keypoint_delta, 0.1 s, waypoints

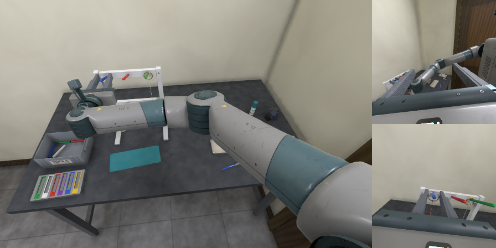R -310 419 598, -11 12 99, 99 0 11, 36. L -350 206 161, 84 7 54, 55 -11 -83, 128. Camera 1598, 0 75 66, 100 0 0

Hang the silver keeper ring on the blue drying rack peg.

R499507512509501501489501499 L500500501500500499500499499
